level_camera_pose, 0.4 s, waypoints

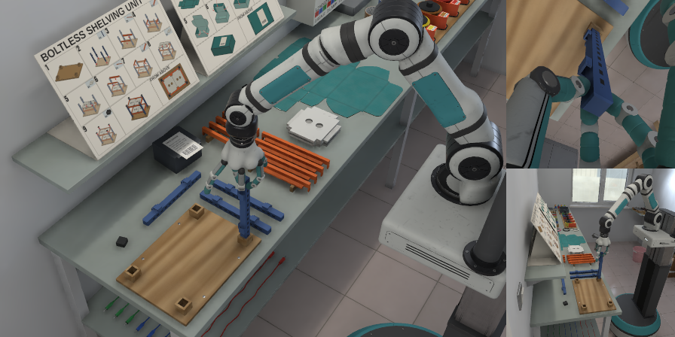R -18 1157 1133, 0 100 0, 56 0 -83, 11, tips 0 -14 145, 90 -29 145, 10 14 145, -6 7 143, -90 -29 145. Base. Camera 1417, 1 70 72, 100 -1 0
R496789533500600500556500417011t500500500i500500500m500500500r500500500l500500500 B500500500

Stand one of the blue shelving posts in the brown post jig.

R496790533500600500556500417000t502516490i501499500m479475475r512496494l499499500
